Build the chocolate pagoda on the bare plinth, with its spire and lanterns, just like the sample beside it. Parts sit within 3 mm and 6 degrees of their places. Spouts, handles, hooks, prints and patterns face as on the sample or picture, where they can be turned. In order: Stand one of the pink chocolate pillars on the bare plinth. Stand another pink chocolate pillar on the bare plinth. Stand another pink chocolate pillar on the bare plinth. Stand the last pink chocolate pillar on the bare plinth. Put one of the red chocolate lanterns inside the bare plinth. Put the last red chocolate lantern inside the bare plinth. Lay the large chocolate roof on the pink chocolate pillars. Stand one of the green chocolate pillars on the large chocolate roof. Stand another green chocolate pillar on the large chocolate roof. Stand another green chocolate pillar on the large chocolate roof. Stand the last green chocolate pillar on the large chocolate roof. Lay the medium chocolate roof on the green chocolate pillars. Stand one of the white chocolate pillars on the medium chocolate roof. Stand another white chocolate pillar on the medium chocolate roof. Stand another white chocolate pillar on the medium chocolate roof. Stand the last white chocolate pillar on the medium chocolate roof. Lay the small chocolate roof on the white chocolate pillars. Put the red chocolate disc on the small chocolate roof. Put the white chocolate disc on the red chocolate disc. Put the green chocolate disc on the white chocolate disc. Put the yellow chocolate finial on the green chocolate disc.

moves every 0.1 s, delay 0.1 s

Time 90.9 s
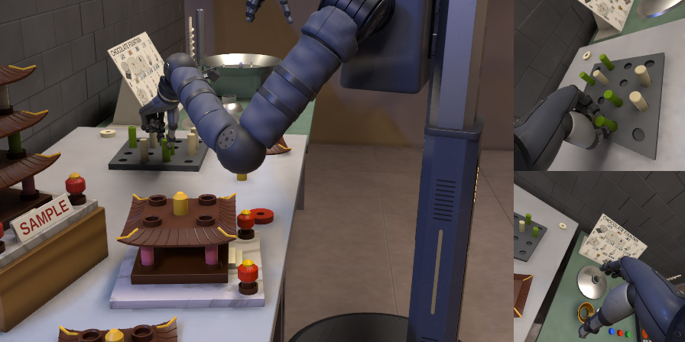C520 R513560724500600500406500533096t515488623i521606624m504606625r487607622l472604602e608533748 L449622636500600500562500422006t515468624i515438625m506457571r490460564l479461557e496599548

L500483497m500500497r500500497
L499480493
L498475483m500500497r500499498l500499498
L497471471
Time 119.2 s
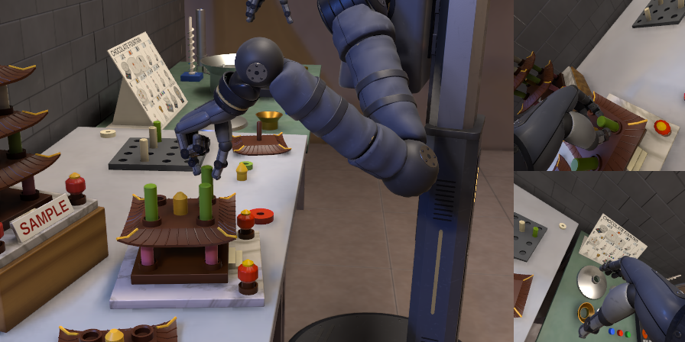C520 R513560724500600500406500533096t515488623i521606624m504606625r487607622l472604602e608533748 L482596514498600501588502453013t516473624i515435626m506455565r490458558l478459552e566594508

L496482505l501503504
L489484517500501500500m500499504r500500502l501502503
L481489529m500500502r500500502l500500502
L475494540500502500500m500500502l500500502
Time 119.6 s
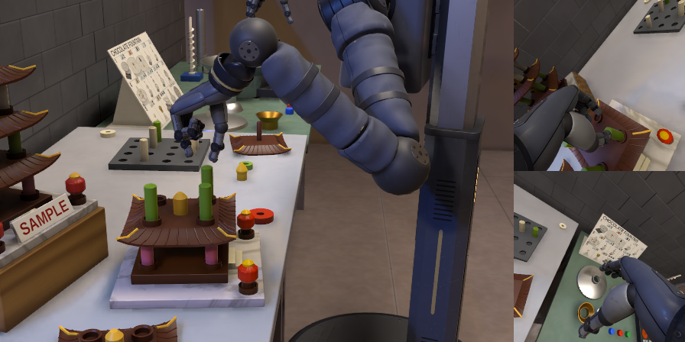C520 R513559724500600500406500533096t515488623i521606624m504606625r487607622l472604602e608533748 L480590517498600501588502452018t515476624i515429626m506456571r490459562l479462556e561592504

L474497545500504500500m500501503r500500502
L475499548500506501500m500500502r500500502l500500502
L476501548500508501500
L477502549500509500500r500500502
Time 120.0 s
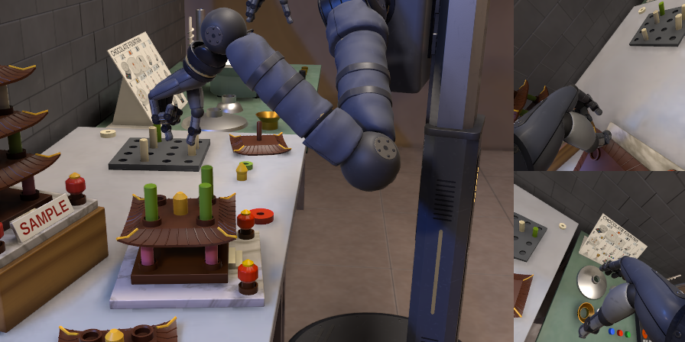C520 R513560724500600500406500533096t515488623i521606624m504606625r487607622l472604602e608533748 L469588535498600501585502448018t515476624i515429626m506456574r490459564l479462558e548589500

L478503549501510500500r500501501l500499501
L479504550501511500500
L480504549501512501500
L482504546500511501500
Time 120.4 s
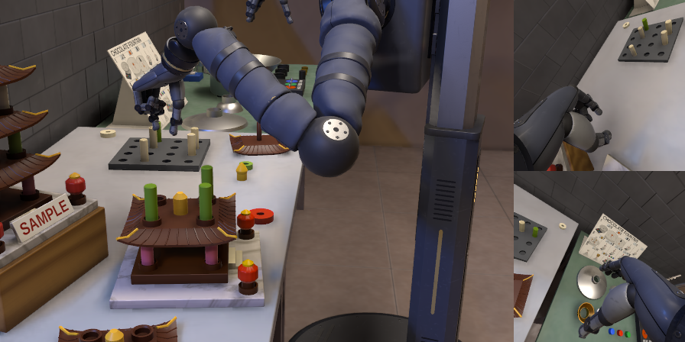C520 R513559724500600500406500533096t515488623i521606624m504606625r487607622l472604602e608533748 L458590558499600500575501434018t515476624i515429626m506456574r490460566l479461560e531581496

L484504544501509500500
L486504542501509500500e462492512
L487504542501509501500e464504522
L486505545501508501500e464514532
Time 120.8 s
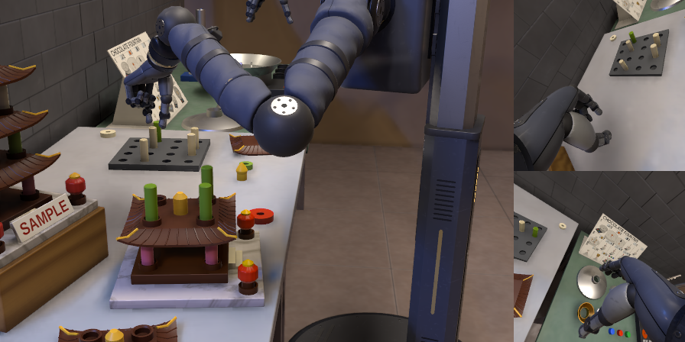C520 R513560724500600500406500533096t515488623i521606624m504606625r487607622l472604602e608533748 L452592577499600500565500424018t515476624i515429626m506456574r490460566l479461560e513574498

L485506550501508500500
L486506553500508500500
L487506553500507500500
L489506553500506500500
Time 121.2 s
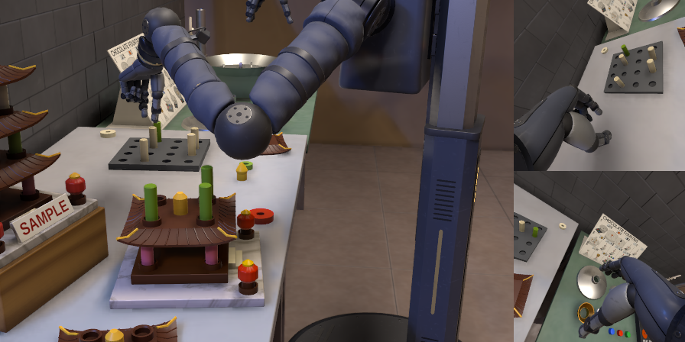C520 R513559724500600500406500533096t515488623i521606624m504606625r487607622l472604602e607533748 L446594598500600500556500417018t515476624i515429626m506456574r490460566l479461560e498580514

L490507553500504501500
L491507553501503501500
L492508552
L492508552500501500500
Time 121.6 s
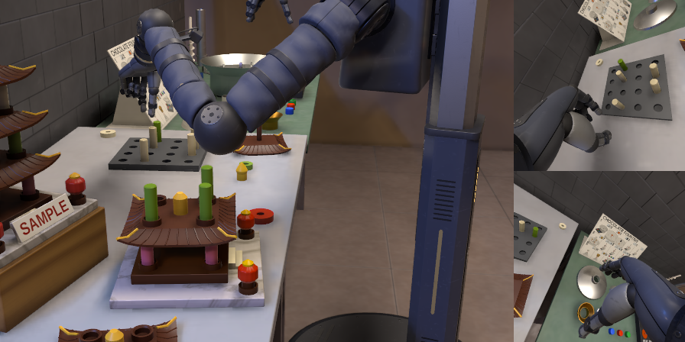C520 R513559724500600500406500533096t515488623i521606624m504606625r487607622l472604602e607533748 L442597618500600500551500414018t515476624i515429626m506456574r490460566l479461560e487585534

L493508552
L495509553
L496510553501499501500
L497511552501498501500
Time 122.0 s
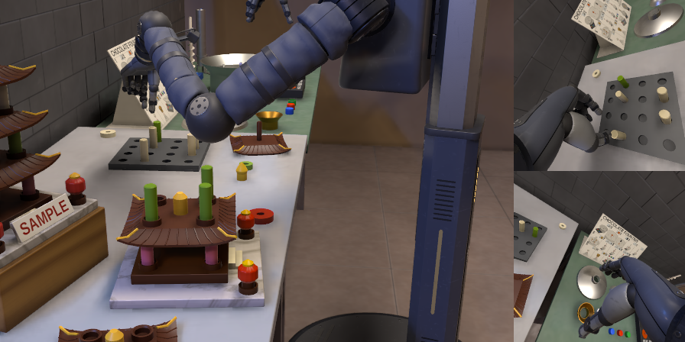C520 R513560724500600500406500533096t515488623i521606624m504606625r487607622l472604602e607533748 L438601643500600499550499413018t515476624i515429626m506456574r490460566l479461560e482585554

L498512551500498500500
L499513550500497500500
L500514548
L501515540501498501500
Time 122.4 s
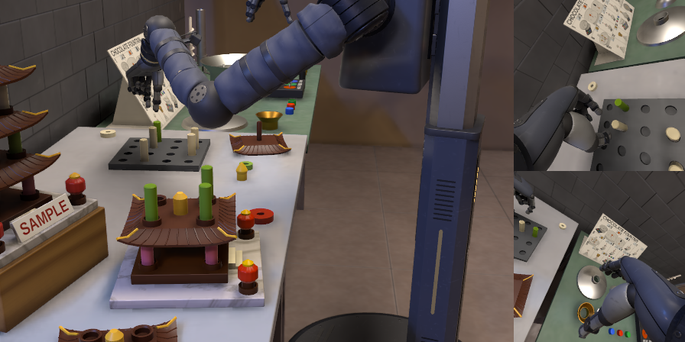C520 R513560724500600500406500533096t515488623i521606624m504606625r487607622l472604602e607533748 L437606665500600499553499415018t515476624i515429626m506456574r490460566l479461560e481584574

L502515531501498501500
L501514519
L501512509
L500508503
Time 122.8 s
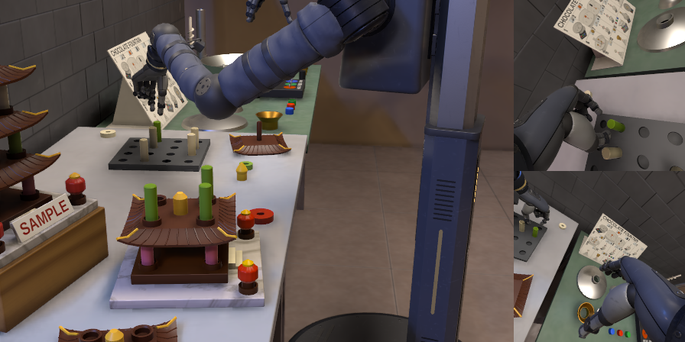C520 R513560724500600500406500533096t515488623i521606624m504606625r487607622l472604602e607533748 L438612677500600499554500416018t515476624i515429626m506456574r490460566l479461560e483583586

hold
hold
hold
L500504499
L499510499501500499500
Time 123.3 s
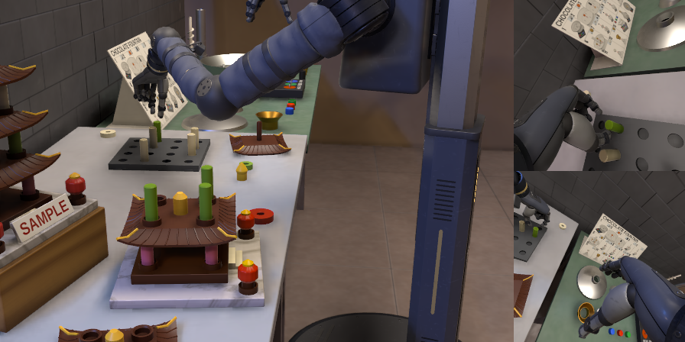C520 R513560724500600500406500533096t515488623i521606624m504606625r487607622l472604602e607533748 L438614677499600500554500416018t515476624i515429626m506456574r490460566l479461560e484583586

L499515499
L499516500
L500515500
L501511500
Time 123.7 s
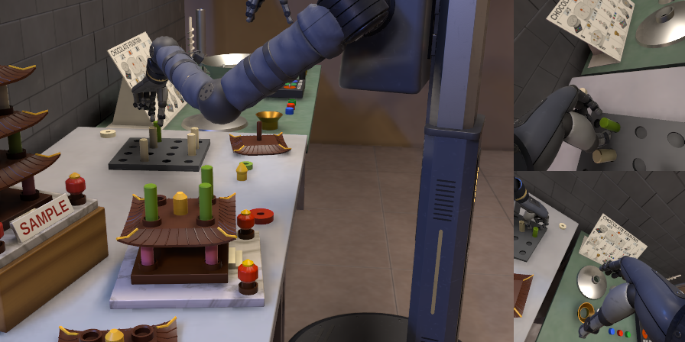C520 R513560724500600500406500533096t515488623i521606624m504606625r487607622l472604602e607533748 L438620677500600501554500416018t515476624i515429626m506456574r490460566l479461560e485585586

L500506500
hold
hold
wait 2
Lt500496500i500506500
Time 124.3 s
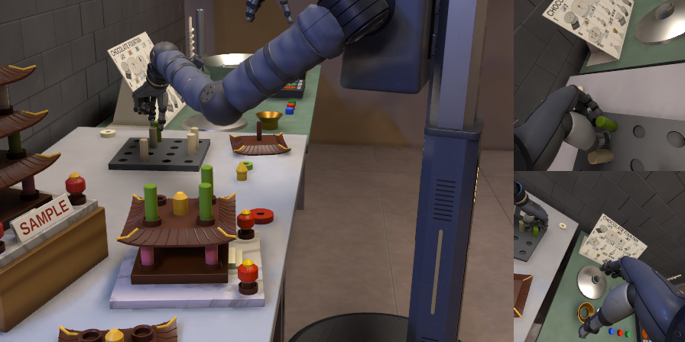C520 R513560724500600500406500533096t515488623i521606624m504606625r487607622l472604602e608533748 L438622677500600501554500416018t515476624i515429626m506456574r490460566l479461560e486586586

Lt500495500i500507500
Lt500495500i501507500
Lt500495500i501508500
Lt500496500i501507500
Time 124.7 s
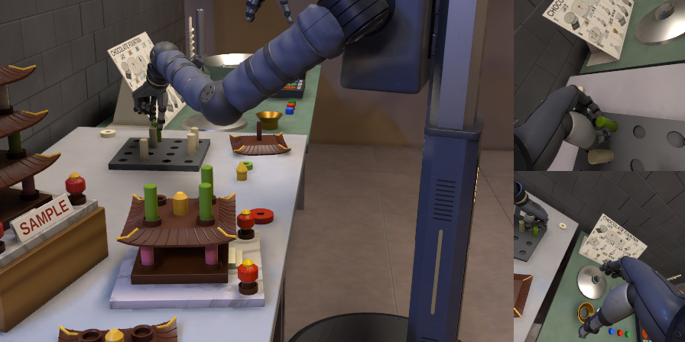C520 R513560724500600500406500533096t515488623i521606624m504606625r487607622l472604602e607533748 L438622677500600501554500416010t515471624i515436626m506456574r490460566l479461560e486586586

Lt500496500i501507500
Lt500497499i501505498
Lt500492498i501509497m500500497r500500498l500500497
L501500500i501508497r500500497l501500497
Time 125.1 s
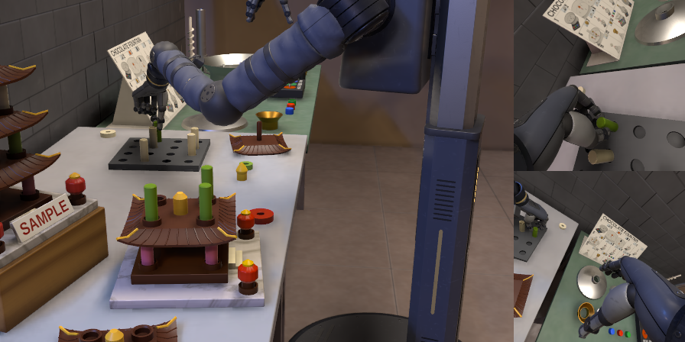C520 R513560724500600500406500533096t515488623i521606624m504606625r487607622l472604602e607533748 L438622677500600501554500416008t515471625i516440626m506456574r490460566l479461560e486586586

L501495500t501490497i501509497m500500497
L500488499m500500497r500500497l501499498
L499482499t501491498m500500497r500500497l500500498
L499477498
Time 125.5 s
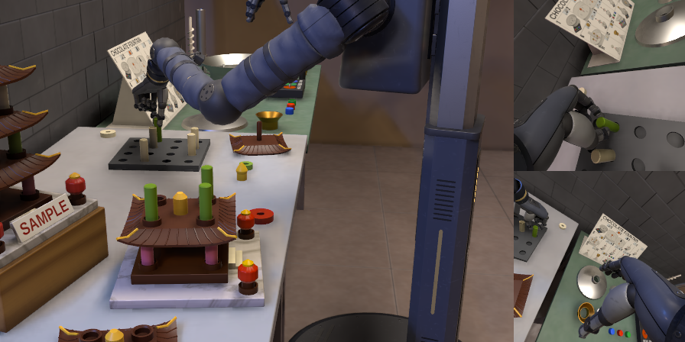C520 R513560724500600500406500533096t515488623i521606624m504606625r487607622l472604602e607533748 L438619677500600501554500416007t515470624i516440626m507456570r491460562l479460556e485586586

L498469492m500500497r500500497l500500498
L495461484
L493458474
L492460466m500500497r499499499l500499499
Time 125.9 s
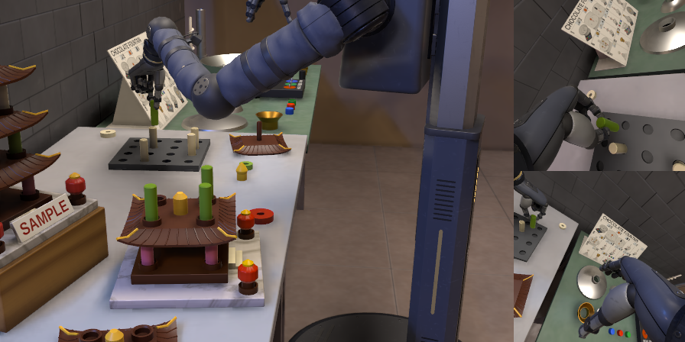C520 R513560724500600500406500533096t515488623i521606624m504606625r487607622l472604602e607533748 L436605673500600501555501416007t515470625i516441626m507456567r491460559l479460554e482582584

L492464459
L492468456
L493472453r500499499l500499499
L494476450
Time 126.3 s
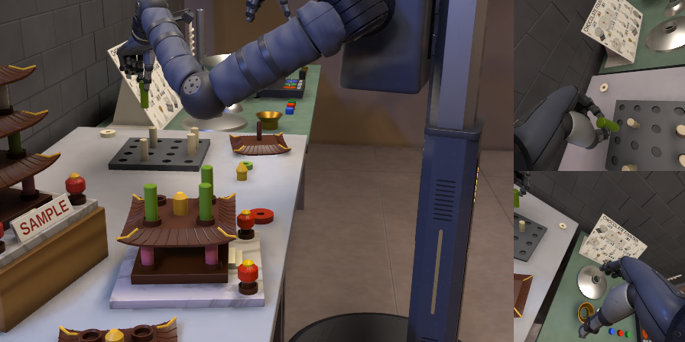C520 R513560724500600500406500533096t515488623i521606624m504606625r487607622l472604602e608533748 L433590655500600501555501416007t515470625i516441626m507456564r490459558l478459553e477579573

L496479448
L497482448499499499500
L498484447
L500487446500499500500
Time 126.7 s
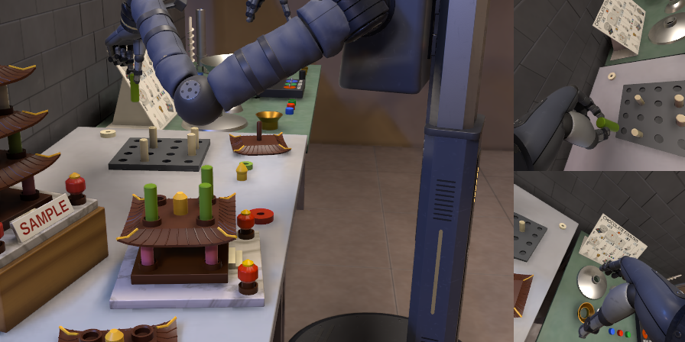C520 R513560724500600500406500533096t515488623i521606624m504606625r487607622l472604602e608533748 L432581633500600500555500417007t515470625i516441626m507456564r490459558l478458552e476578557

L501489445
L502490445
L504492445499499499500
L505495446
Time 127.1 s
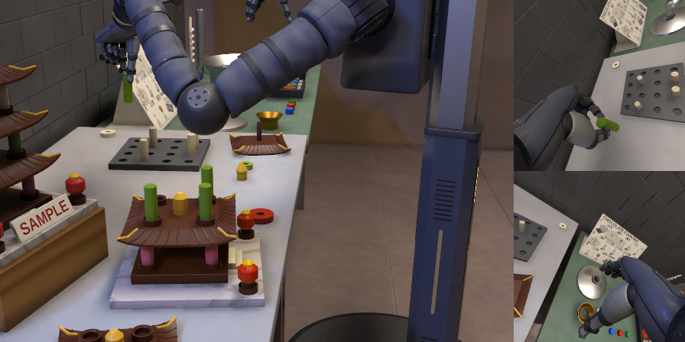C520 R513559724500600500406500533096t515488623i521606624m504606625r487607622l472604602e608533748 L432577609500600501556501417007t515470625i516441626m507456564r490459558l478458552e480577539

L506496446
L508497445500499500500
L509498445
L510500446500499500500
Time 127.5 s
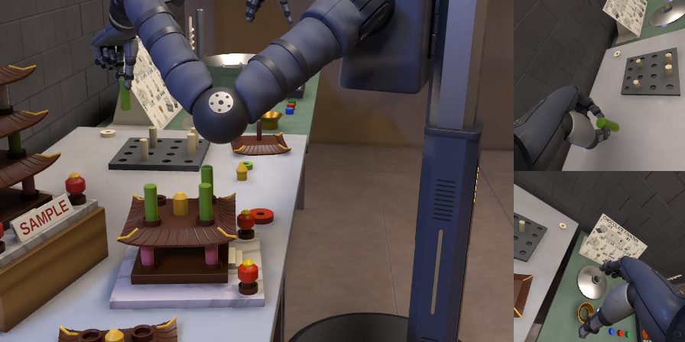C520 R513560724500600500406500533096t515488623i521606624m504606625r487607622l472604602e608533748 L435575586500600501557501418007t515470625i516441626m507456564r490459558l478458552e488575521

L512502446500499499500
L513503446499499499500
L514504447499499499500e535501474
L515506447e534510484
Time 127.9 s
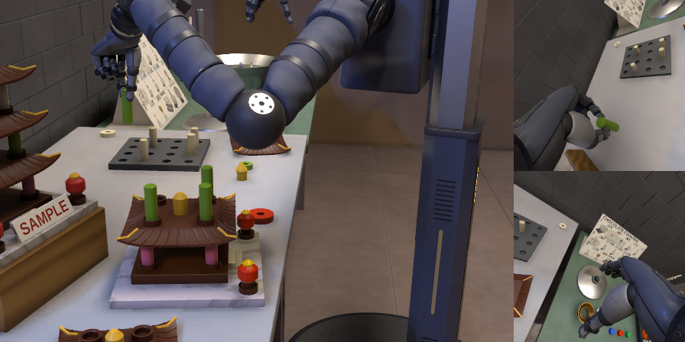C520 R513559724500600500406500533096t515488623i521606624m504606625r487607622l472604602e608533748 L441576563500600500558500419007t515470625i516441626m507456564r490459558l478458552e503573504

L516508448500499500500
L517509448
L519511449499499499500
L520514449499499499500e533510493
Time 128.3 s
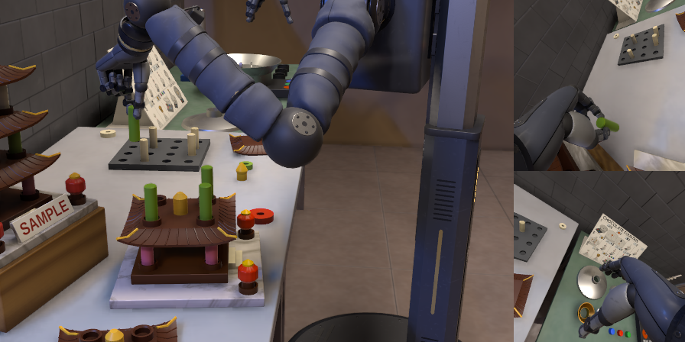C520 R513560724500600500406500533096t515488623i521606624m504606625r487607622l472604602e608533748 L448579541499600501559501420007t515470625i516441626m507456564r490459558l478458552e517579499

L521516451e537503489
L521517454e535501491
L518517462e527505497
L515517471e523504498
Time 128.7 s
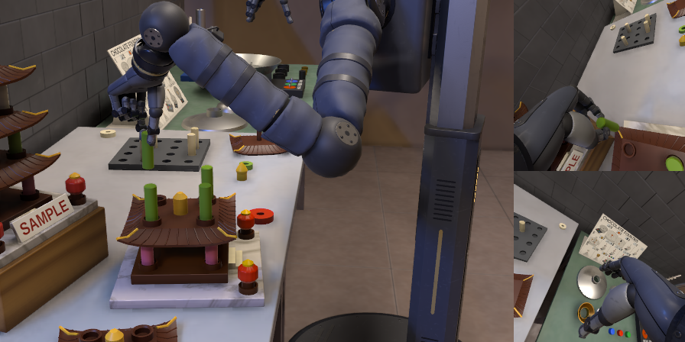C520 R513559723500600500406500533096t515488623i521606624m504606625r487607622l472604602e608533748 L457585521499600501560501420007t515470625i516441626m507456564r490459558l478458552e532581496

L510515481e518500497
L506512489e514498497
L503507495t502490498i501508498r500499500
hold
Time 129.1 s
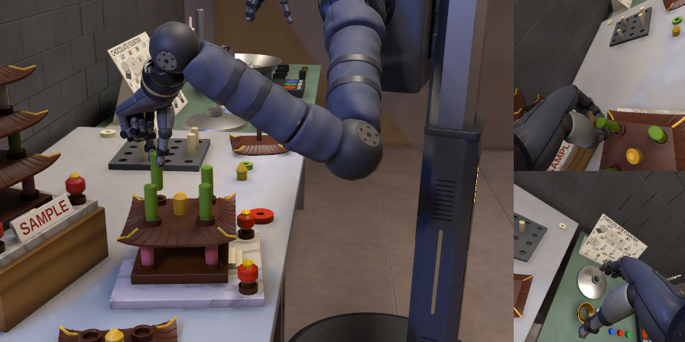C520 R513559724500600500406500533096t515488623i521606624m504606625r487607622l472604602e608533748 L461591513500600501560501420007t515470625i516441626m507456564r490459558l478458552e540582495

hold
hold
L499501501499500499500
L498503502
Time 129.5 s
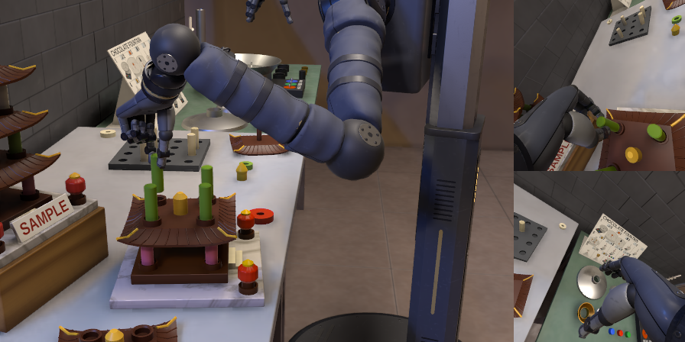C520 R513560724500600500406500533096t515488623i521606624m504606625r487607622l472604602e608533748 L461591513500600500560500420006t516469625i515439626m507456564r490458558l478458552e540582495

L498506501499500499500
L499508501t500492497
L500509500
L500509500
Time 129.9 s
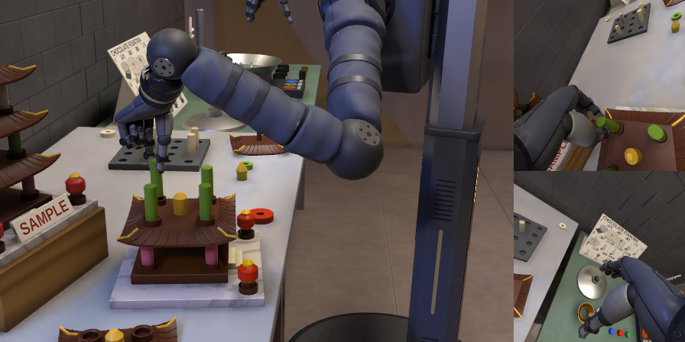C520 R513560724500600500406500533096t515488623i521606624m504606625r487607622l472604602e608533748 L460594514501600499560498420006t516469624i515439626m507456564r490458558l478458552e540582495

L500508500
L500506500
L500503500
hold
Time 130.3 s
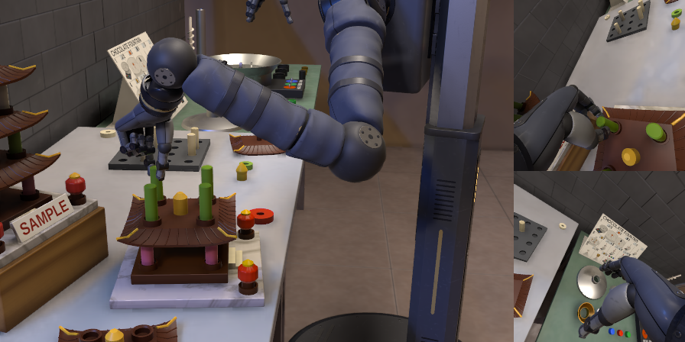C520 R513560724500600500406500533096t515488623i521606624m504606625r487607622l472604602e608533748 L460597514501600499560498420006t516469624i515440626m507456564r490458558l478458552e541583496

hold
L500501500t500496499i501505499
Lt500499500i500501500
Lt500501500i500498500
L500499500t500503500i499497500
L500495500t500504500i499496500
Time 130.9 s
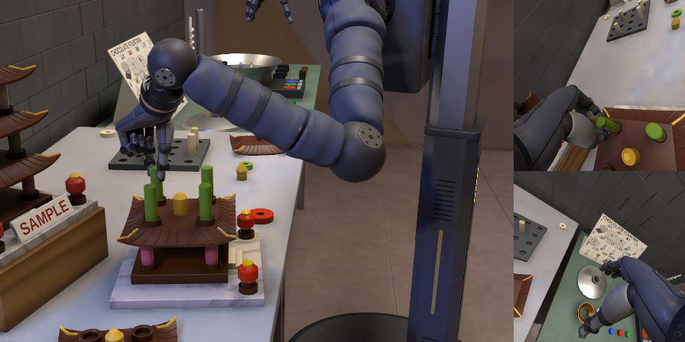C520 R513560724500600500406500533096t515488623i521606624m504606625r487607622l472604602e608533748 L460597514501600499560498420009t516471624i515438626m507456564r490458558l478458552e541583496

L500488500t500508500i500490499m500500502r500500502l500500502
L500482499500499500500i500490499r500500503l500502504
L499478496500498500500t499504500i500493499m500501507r500501504l500501503
L495477484500495500500i500498500m500501507r500500504l501502503
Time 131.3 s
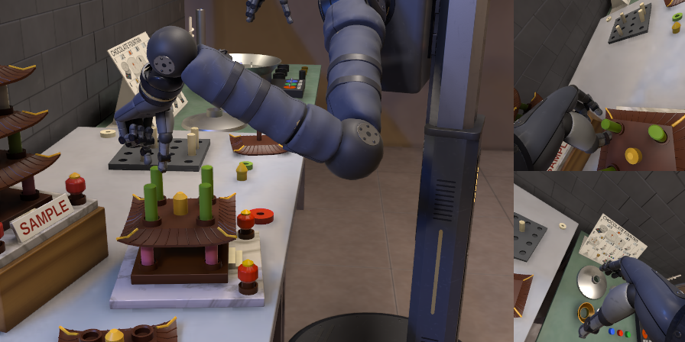C520 R513560724500600500406500533096t515488623i521606624m504606625r487607622l472604602e608533748 L460592513502600499561498421021t516478624i515428626m507456566r490458560l478460555e540582495

L491480470500492500500m500500506r500500502l501501503
L489490457500489500500m499500503r500500502
L488500449500487500500m499500502r500500502l500500502
L490507445500485500500l500500502
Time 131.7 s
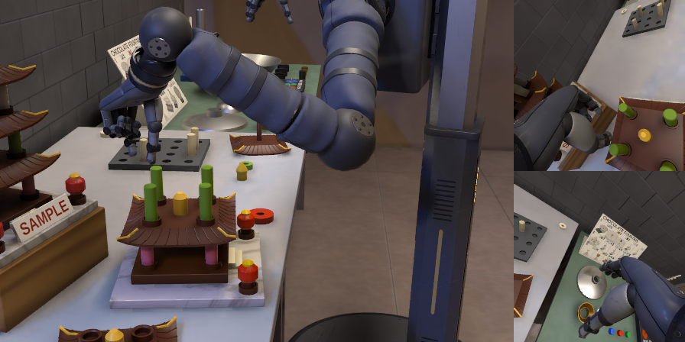C520 R513560724500600500406500533096t515488623i521606624m504606625r487607622l472604602e608533748 L457585499502600500571499429021t515479624i515428626m506457573r490458563l479461558e536578493

L492511445499484501500r500501502
L494514446499483501500
L496515446499483501500e500494496
L497516446499484500500e499491495
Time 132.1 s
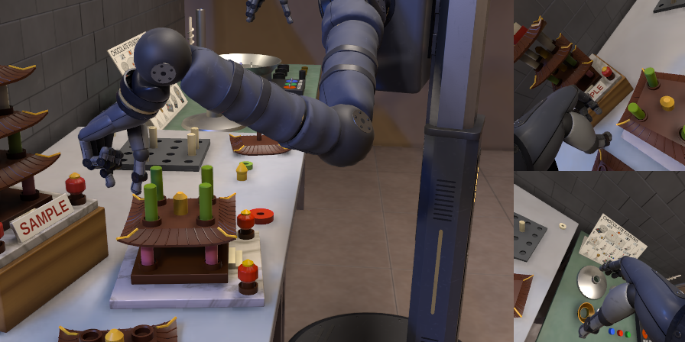C520 R513559724500600500406500533096t515488623i521606624m504606625r487607622l472604602e608533748 L454589479501600500584499445021t515479624i515428626m506457574r490459565l479461560e535575492

L499517446499485500500
L502520446499486501500
L504523448499487501500
L505528452499489500500
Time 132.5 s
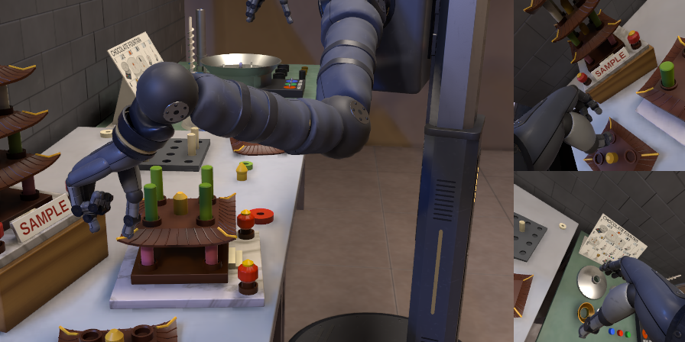C520 R513559724500600500406500533096t515488623i521606624m504606625r487607622l472604602e608533748 L454598453500600501594500467021t515479624i515428626m506457574r490459566l479461560e533572490

L505532459499490500500
L505534470498492500500
L504533482498494500500
L502526491499496500500
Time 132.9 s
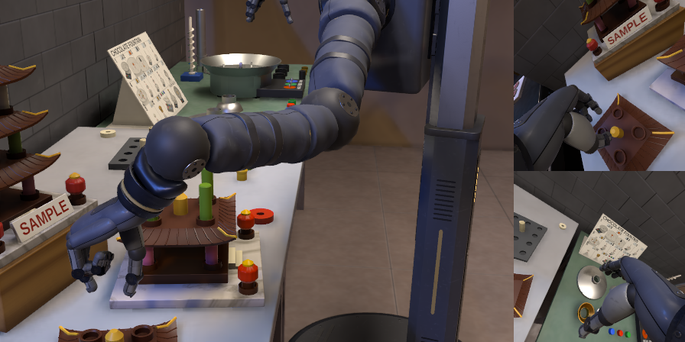C520 R513559724500600500406500533096t515488623i521606624m504606625r487607622l472604602e608533748 L456611438500600501598500480021t515479624i515428626m506457574r490459566l479461560e529568489

L501518496
L500509499499499500500
hold
hold
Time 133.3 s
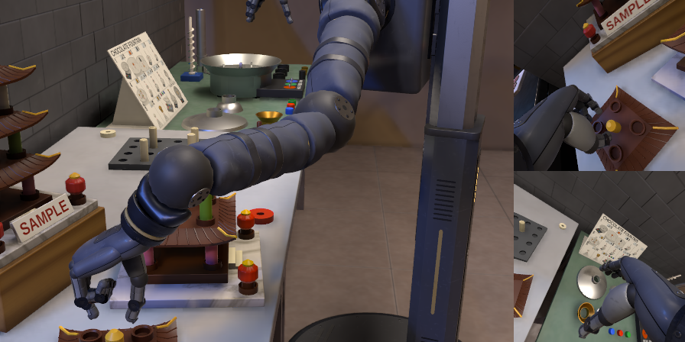C520 R513559724500600500406500533096t515488623i521606624m504606625r487607622l472604602e608533748 L456617436500600500599500483021t515479624i515428626m506457574r490459566l479461560e528570490

hold
L500506500
L500512500500500501500
L500517500
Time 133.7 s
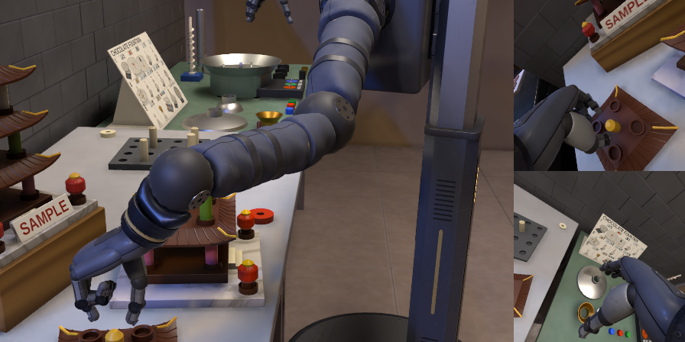C520 R513559724500600500406500533096t515488623i521606624m504606625r487607622l472604602e608533748 L456619437500600500599500483021t515479624i515428626m506457574r490459566l479461560e528570490

L500519499
L500517499
L500513500
hold
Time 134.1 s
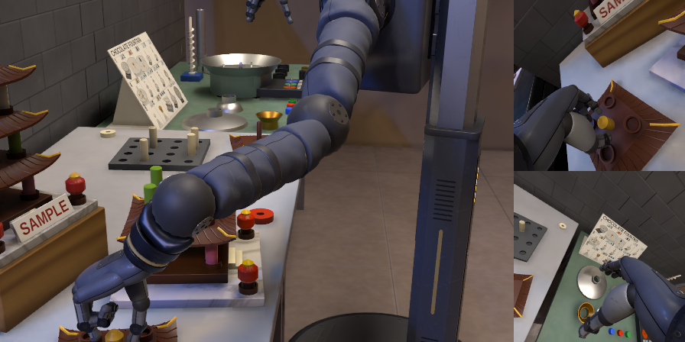C520 R513559724500600500406500533096t515488623i521606624m504606625r487607622l472604602e608533748 L456627436500600500599500483021t515479624i515428626m506457574r490459566l479461560e526572492

L500502500
hold
hold
Lt500496500i500505500
Lt500495500i500506500
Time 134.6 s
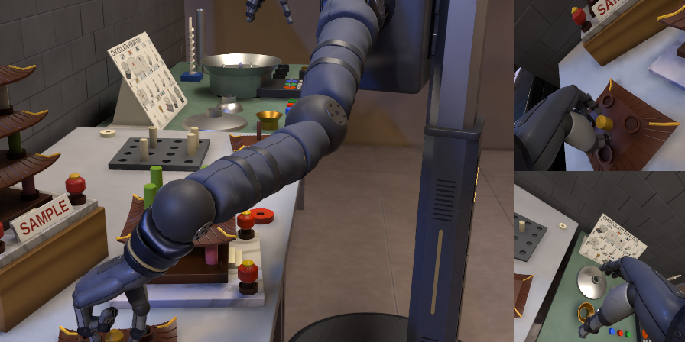C520 R513559724500600500406500533096t515488623i521606624m504606625r487607622l472604602e608533748 L456628436500600500599500483021t515479624i515428626m506457574r490459566l479461560e525572492

Lt500495500i500506500
Lt500496500i500506500
Lt500496500i500506500
Lt500496500i500506500
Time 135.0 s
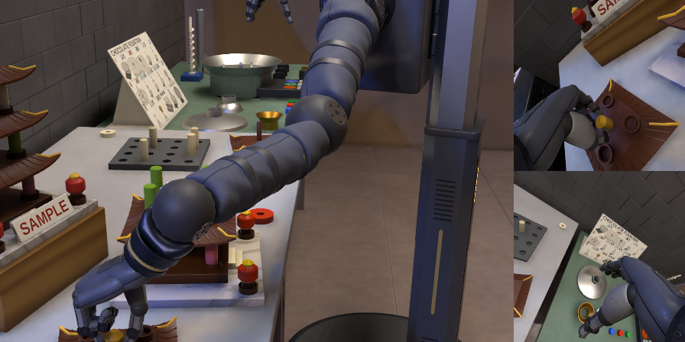C520 R513559724500600500406500533096t515488623i521606624m504606625r487607622l472604602e608533748 L456628436500600500599500483013t515473624i515434626m506457574r490459566l479461560e525572492

Lt499500500i500503499
Lt500493498i501509497m500500499l500500499
Lt501485495i502516494m500500497r500500497l501500497
Lt502479493i503520493
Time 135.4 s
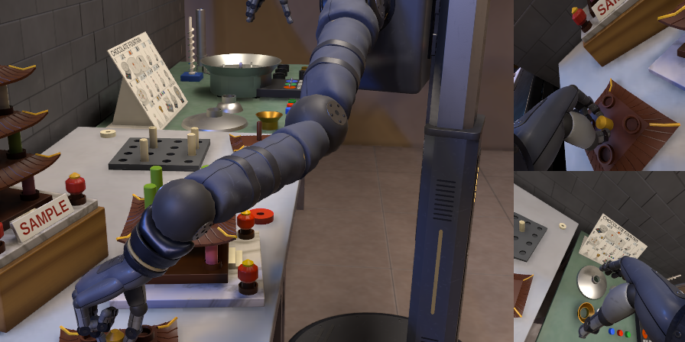C520 R513560724500600500406500533096t515488623i521606624m504606625r487607622l472604602e608533748 L456628436500600500599500483010t515472624i515438625m506457574r490459566l478461559e525572492

L500499501m500500497r500500497
L500494501m500500497r500500497l501500497
L500488500m500500497
L500482500m500500497r500500497
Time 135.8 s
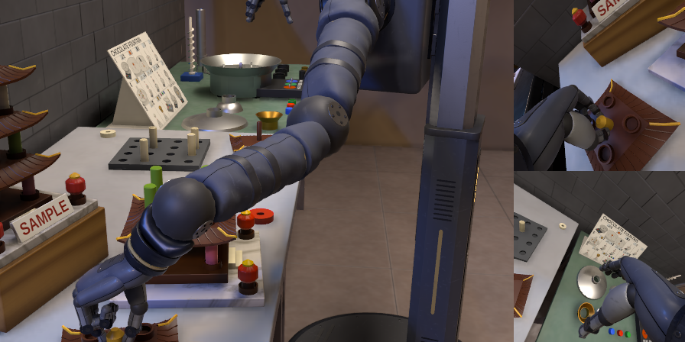C520 R513559723500600500406500533096t515488623i521606624m504606625r487607622l472604602e608533748 L456627436500600500599500483008t515471624i515439625m506457570r490460562l479461556e526572492

L500477501m500500497r500500497l500500498
L500469503
L500462506500501500500m500500497r499499497l500499498
L500455511
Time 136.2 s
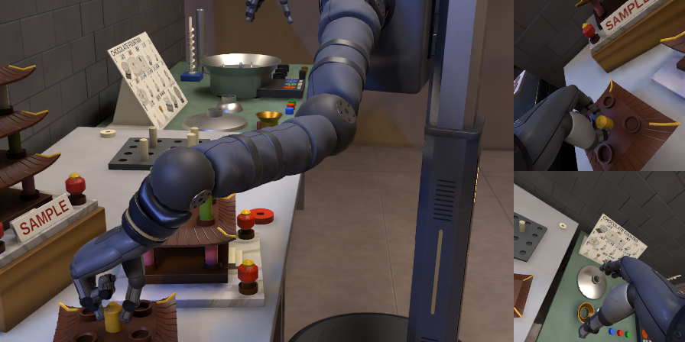C520 R513559723500600500406500533096t515488623i521606624m504606625r487607622l472604602e608533748 L456616437500600500599500483008t515471624i515438625m506456566r491460558l479461553e529571491

L500450517500501500500m500500497l500499499e513494494
L501449524500502500500
L503452531501502500500m500499498r500499499l500499499
L504457537501502500500
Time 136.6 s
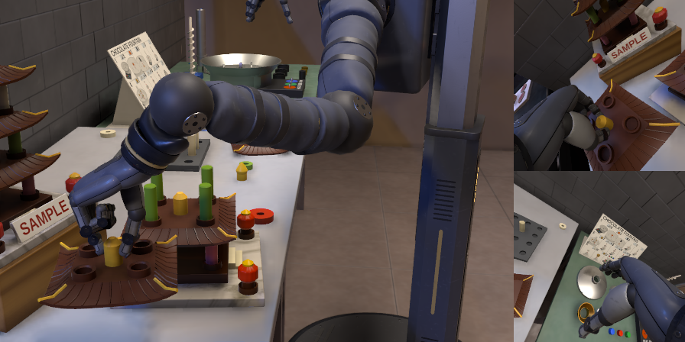C520 R513559723500600500406500533096t515488623i521606624m504606625r487607622l472604602e607533748 L456595445499600499598500480008t515471624i515438625m506456563r490459557l479459552e534569489

L505462542501502500500
L507469547501503500500r500498499
L509475550501503500500
L511482552501503500500
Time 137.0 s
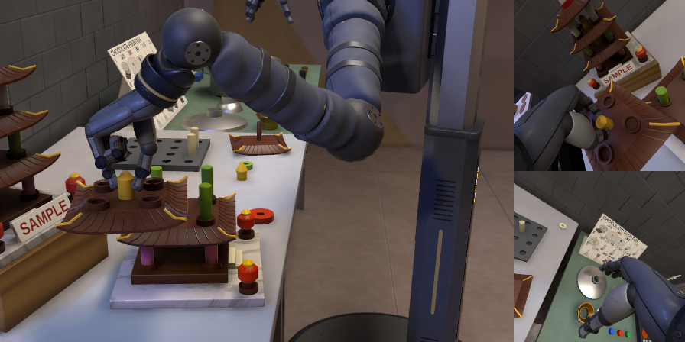C520 R513559723500600500406500533096t515488623i521606624m504606625r487607622l472604602e608533748 L459581464499600499597501477008t515471624i515438625m506455562r490457556l478459551e538573490

L513488553501503500500e513513506
L515495552501503500500
L517499549501503500500
L516504543
